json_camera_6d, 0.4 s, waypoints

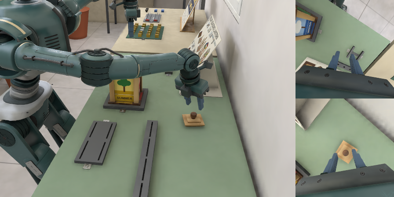R 174 20 1033, 23 69 69, 74 34 -58, 44. L -81 -315 1340, -1 86 51, -16 -50 85, 32. Base. Camera 621, 1 -86 -51
{"right": {"position": [0.174, 0.020, 1.033], "rotation": [0.629, -0.644, 0.435, 0.744, 0.335, -0.578], "gripper": 0.044}, "left": {"position": [-0.081, -0.315, 1.340], "rotation": [-0.988, 0.070, -0.139, -0.156, -0.501, 0.851], "gripper": 0.032}, "base": [0.000, 0.000, 0.000]}

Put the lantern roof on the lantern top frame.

{"right": {"position": [0.173, 0.060, 1.057], "rotation": [0.629, -0.644, 0.436, 0.744, 0.335, -0.578], "gripper": 0.045}, "left": {"position": [-0.081, -0.315, 1.340], "rotation": [-0.988, 0.070, -0.139, -0.156, -0.501, 0.851], "gripper": 0.032}, "base": [0.000, 0.000, 0.000]}
